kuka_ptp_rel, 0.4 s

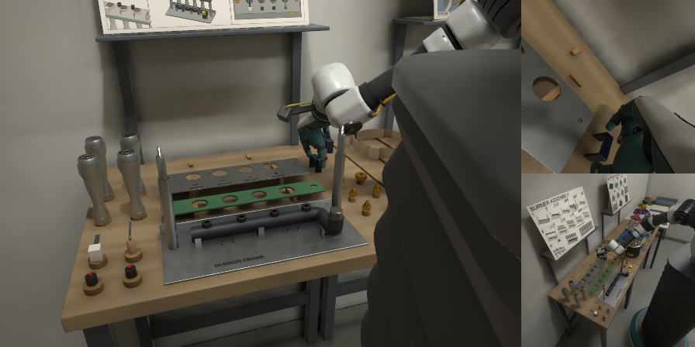R joints -32 53 77 8 -45 80, 198 -674 32, -18 -10 -98, 49 -87 0, 31, tips 15 15 124, 15 79 125, 6 43 74, -10 40 66, -21 39 60. Torso joints 462. Base. Camera 188 160 393, 15 -89 -44, -99 -16 -2

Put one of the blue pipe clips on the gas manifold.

PTP_REL {A1 0.33, A2 -0.29, A3 -0.30, A4 -0.14, A5 0.08, A6 -0.28}
GRIP(20.3)
SET_thumb({thumb_x -0.2, thumb_y 8.6, thumb_z -1.0})
SET_index({index_x 0.0, index_y -8.2, index_z -1.0})
SET_middle({middle_x 0.0, middle_y 0.0, middle_z -2.1})
SET_ring({ring_x 0.0, ring_y -0.2, ring_z -1.9})
